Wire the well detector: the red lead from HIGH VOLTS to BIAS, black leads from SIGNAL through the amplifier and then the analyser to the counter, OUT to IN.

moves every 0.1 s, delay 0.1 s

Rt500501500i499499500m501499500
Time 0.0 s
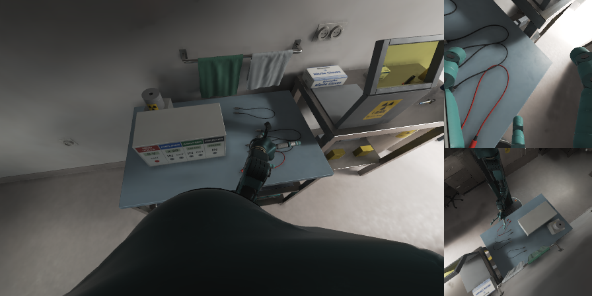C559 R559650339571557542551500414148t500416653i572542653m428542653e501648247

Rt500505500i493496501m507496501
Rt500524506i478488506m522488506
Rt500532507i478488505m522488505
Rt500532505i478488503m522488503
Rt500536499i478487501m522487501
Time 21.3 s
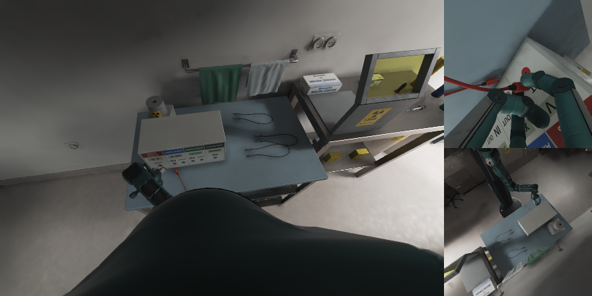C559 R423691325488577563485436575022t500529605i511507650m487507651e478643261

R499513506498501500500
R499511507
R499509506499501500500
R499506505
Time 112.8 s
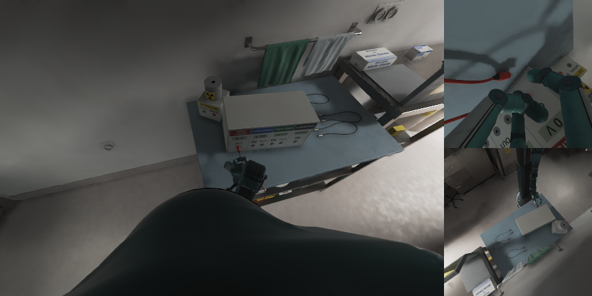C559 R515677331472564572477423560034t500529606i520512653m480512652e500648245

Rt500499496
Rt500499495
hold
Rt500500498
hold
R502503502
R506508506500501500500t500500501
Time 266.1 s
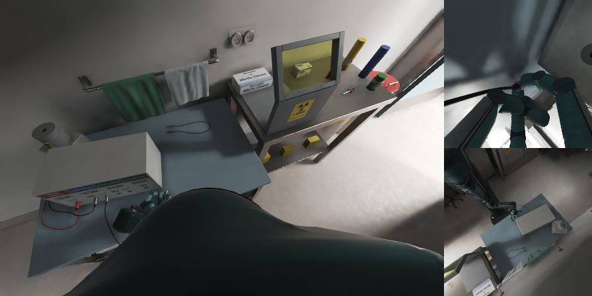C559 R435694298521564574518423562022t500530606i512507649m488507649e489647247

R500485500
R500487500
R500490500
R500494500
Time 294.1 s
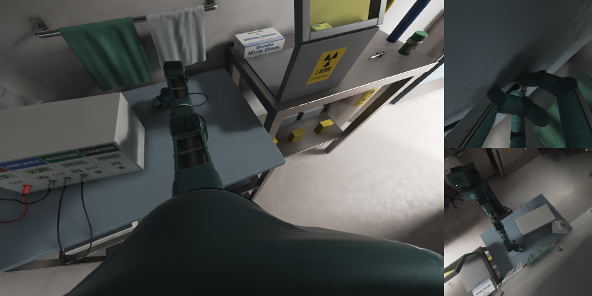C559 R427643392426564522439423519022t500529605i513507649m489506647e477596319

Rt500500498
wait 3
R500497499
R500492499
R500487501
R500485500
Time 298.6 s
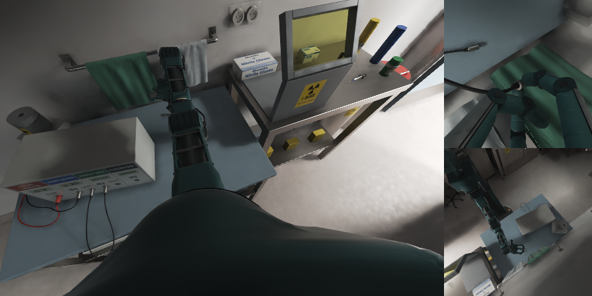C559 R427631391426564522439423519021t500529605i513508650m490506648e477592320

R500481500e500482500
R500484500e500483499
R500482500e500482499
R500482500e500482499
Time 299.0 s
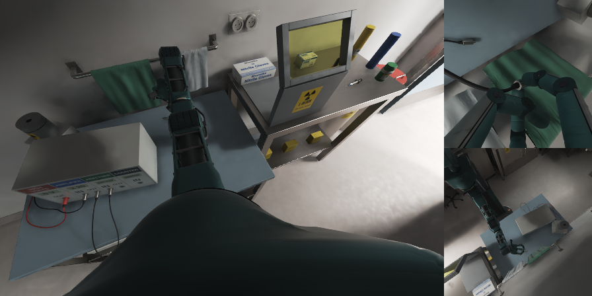C559 R427631391426564522439423519021t500529605i513508650m490506648e477592320

R500481500e500482500
R500483500e500483499
R500483500e500483499
R501483500e500483499
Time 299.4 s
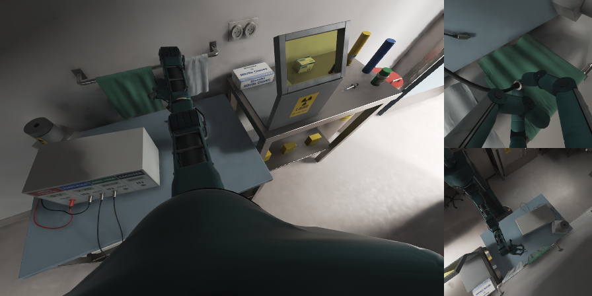C559 R427631392426564522439423519021t500529605i513508650m490506648e477592320

R500482500e500483499
R500483500e500483499
R500483500e500482499
R500484500e500482499
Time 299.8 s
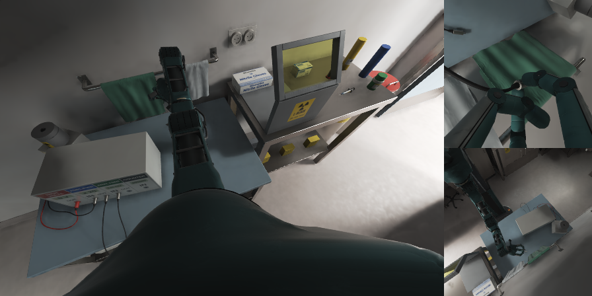C559 R427631392426564522439423519021t500529605i513508650m490506648e477592320

R500488500e500484499
R500493500e500490499
Re500496499
R500499500
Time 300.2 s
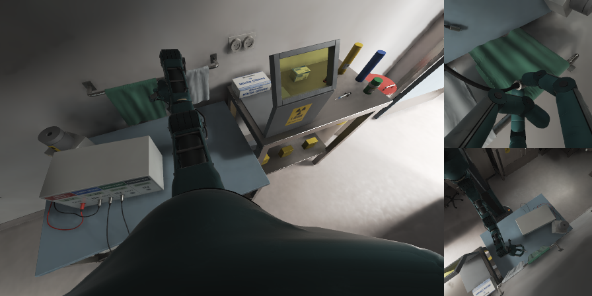C559 R427633392426564522439423519021t500529605i513508650m490506648e477594320

hold
hold
hold
hold
R516508499500501501500
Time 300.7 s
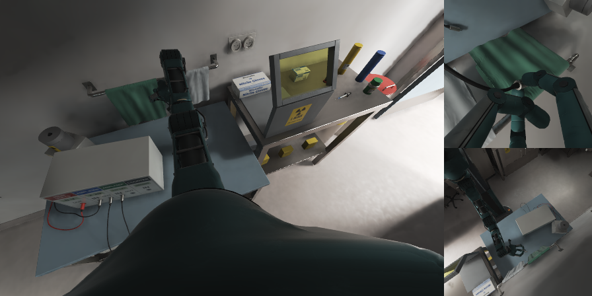C559 R427633392426564522439423519021t500529605i513508650m490506648e477594320

R532518497500501502500
R542523495500501503500
R545523492501501503500
R545524488501501504500
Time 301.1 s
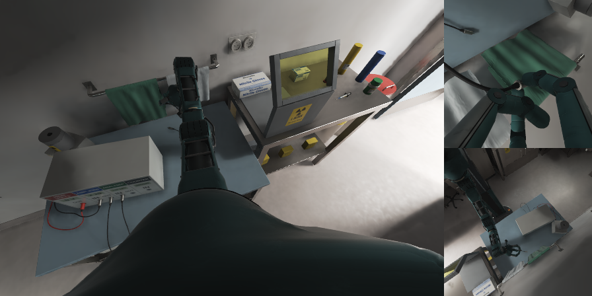C559 R441641390425562524442421520021t500529605i513508650m490506648e487607315

R544523484501501504500
R543522481501501503500
R542521478501501503500
R540520474502501503500
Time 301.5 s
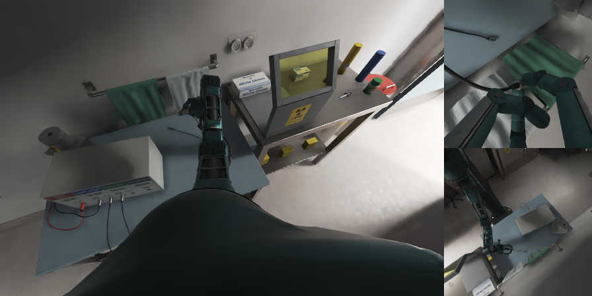C559 R460651383422557526446418519021t500529605i513508650m490506648e499621306

R539519471502501503500
R538517469503502503500
R538516469504503502500
R538515468505504500500
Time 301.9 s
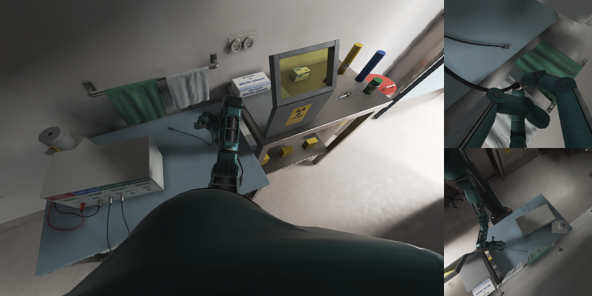C559 R480660369421552532451415517021t500529605i513508650m490506648e507633291

R539515469505505499500
R539515470504504498500
R539516471502504497500
R539519473499503497500
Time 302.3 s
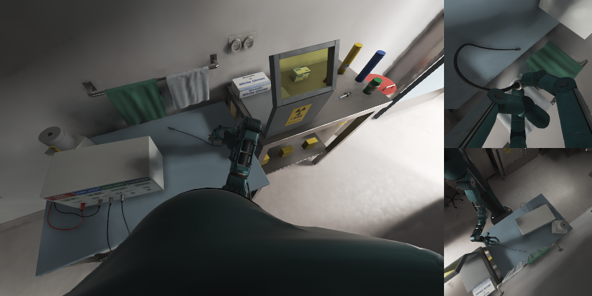C559 R497666356425552540449415515021t500529605i513508650m490506648e511641276

R539522475497501497500
R537526477495499498500
R535529477492499500500
R534524473494499500500
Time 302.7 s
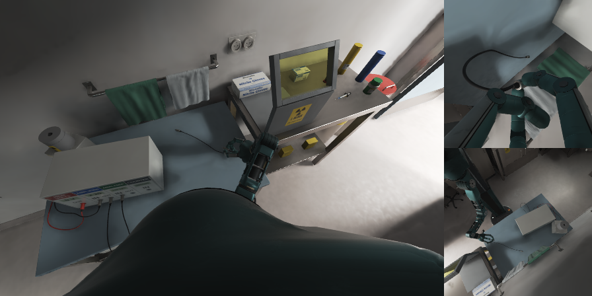C559 R512676346426556537447417520021t500529605i513508650m490506648e516642271

R533518467497499500500
R531514463
R528512463499500500500
R522510467
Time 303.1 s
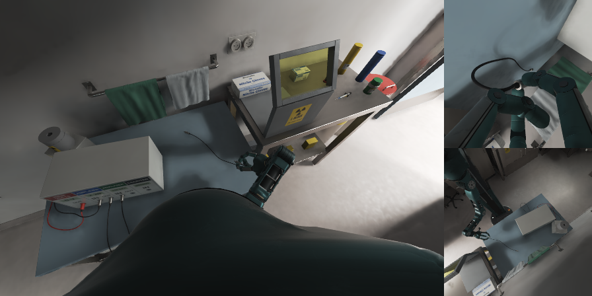C559 R527684332425557534448418523021t500529605i513508650m490506648e519643265

R516508472
R512505478
R508503484
R504501491
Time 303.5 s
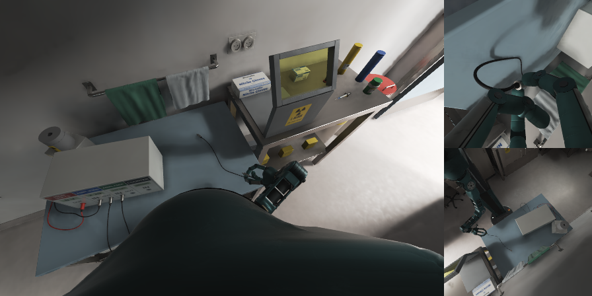C559 R534687320425557534448418523021t500529605i513508650m490506648e519644260

hold
R500500500
hold
hold
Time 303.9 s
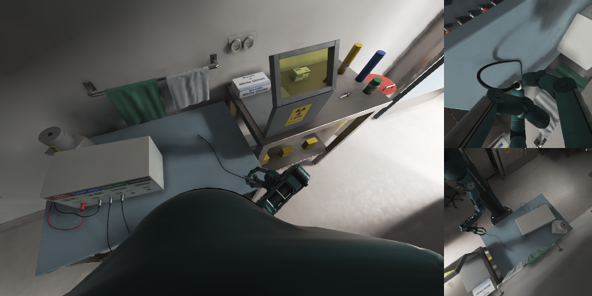C559 R534687319425557534448418523021t500529605i513508650m490506648e519644260

hold
R482501499500495501500
R463503498501490502500
R452504495501488503500
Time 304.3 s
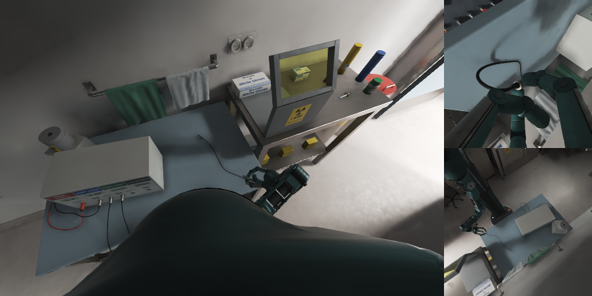C559 R529688318423556530447417520021t500529605i513508650m490506648e515645259

R449503492501487503500
R450502488501487503500
R451501485501487504500
R451501484501487504500
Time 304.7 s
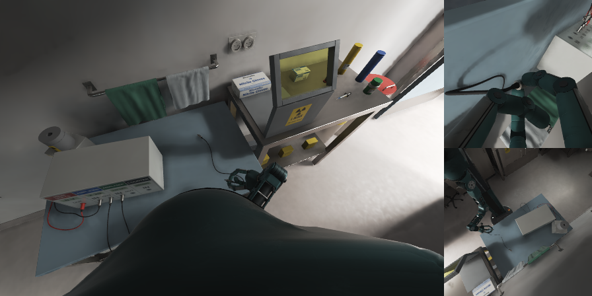C559 R507689314416553515448415509021t500529605i513508650m490506648e506647252

R451501484501487502500
R451501484500489501500
R451501484500490501500
R452500481500491501500
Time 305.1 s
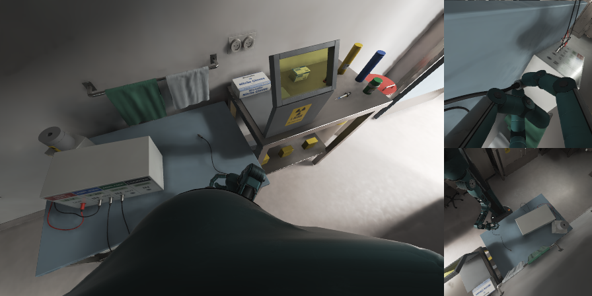C559 R485689306414551499449414499021t500529605i513508650m490506648e500648244

R454499478500491501500
R456499474500490500500
R457498472500490500500
R455497476500491501500
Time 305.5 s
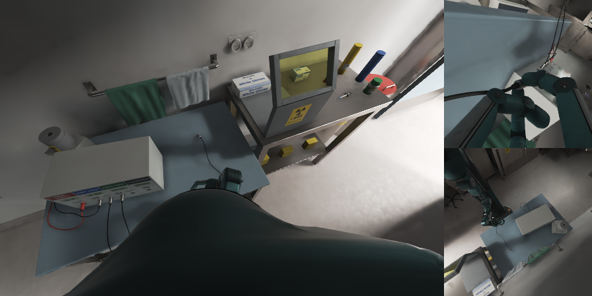C559 R465689295415551486450414492021t500529605i513508650m490506648e499648234

R453496480500491501500
R453496479500492500500
R454495476500492500500
R455495475500493500500
